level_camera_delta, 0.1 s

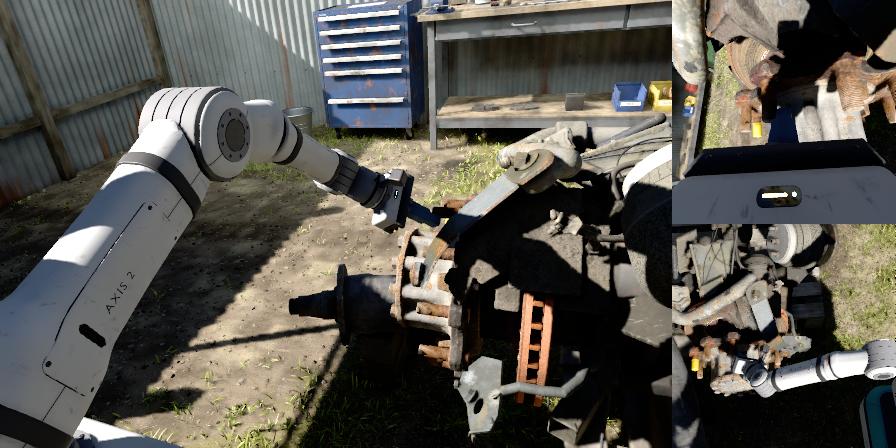R 140 449 831, 79 60 13, -30 56 -78, 0. Camera 1187, -5 46 88, 99 11 0

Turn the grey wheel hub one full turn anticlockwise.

R501498508500499500500
